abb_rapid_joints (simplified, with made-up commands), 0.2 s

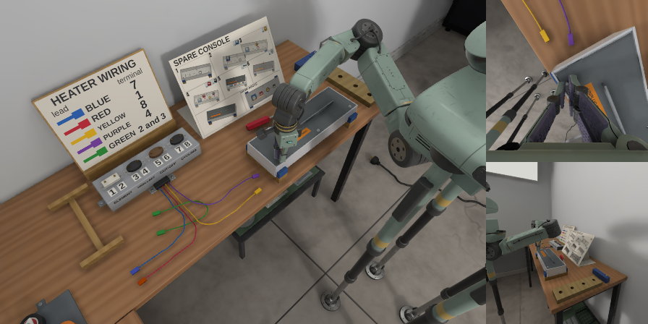R joints 16 109 -77 126 -67 89 40, 457 288 105, 0 0 -100, 95 -32 0, 5. Torso joints 619. Base. Camera -41 705 960, 51 -28 -81, -51 -86 -2
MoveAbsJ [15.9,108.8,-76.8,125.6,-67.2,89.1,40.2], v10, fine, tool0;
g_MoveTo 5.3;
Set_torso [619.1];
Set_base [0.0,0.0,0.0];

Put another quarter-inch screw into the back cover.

MoveAbsJ [15.3,108.9,-77.0,125.6,-67.3,89.0,70.6], v20, fine, tool0;
g_MoveTo 0.0;
Set_base [0.0,-0.1,0.0];
